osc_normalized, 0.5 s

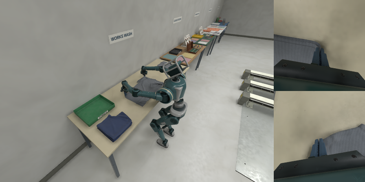R 658 -336 70, 12 -42 -90, -95 -32 2, 3. L 615 230 44, 0 0 -100, 100 -4 0, 3. Base. Camera -269 1129 1110, 47 -62 -62, -81 -59 -2

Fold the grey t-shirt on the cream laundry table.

[-0.263, 0.010, 0.217, 0.227, -0.125, -0.141, 0.95, -0.136, 0.015, 0.107, -0.007, -0.157, 0.004, 0.97, 0.000, 0.000, 0.000]
